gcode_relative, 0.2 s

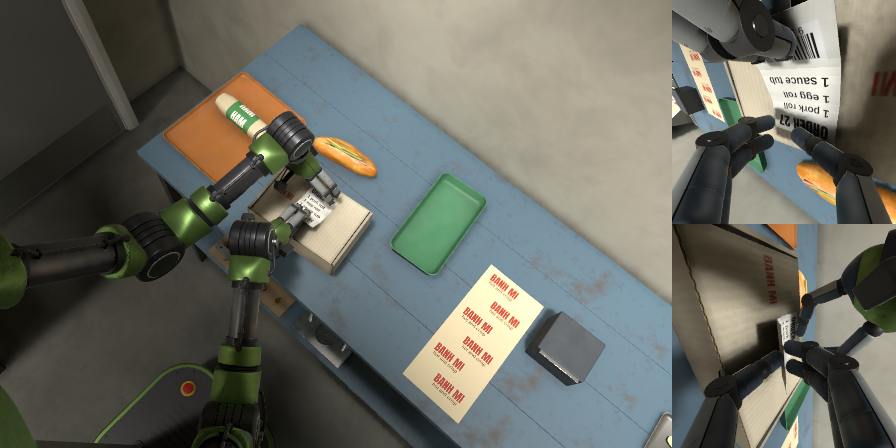R 609 83 961, 86 9 -51, 50 5 86, 0, tips 0 -9 144, 12 8 146, -12 9 146. L 698 83 952, 15 -59 -79, 15 81 -57, 17, tips 0 16 144, 12 -18 146, -12 -18 146. Base. Camera 233 -239 2071, 35 21 -92, 66 -75 8

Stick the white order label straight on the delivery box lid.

T1 G91 G1 X2.5 Y0.0 Z-0.6 A-0.1 B0.9 C0.0 S20.0
T1 M100 (thumb) 0.0 -12.3 1.0
T1 M100 (index) 0.0 10.5 -0.1
T1 M100 (middle) 0.0 9.4 1.0
T2 G91 G1 X0.2 Y0.4 Z-0.2 A0.0 B0.0 C0.0 S20.8
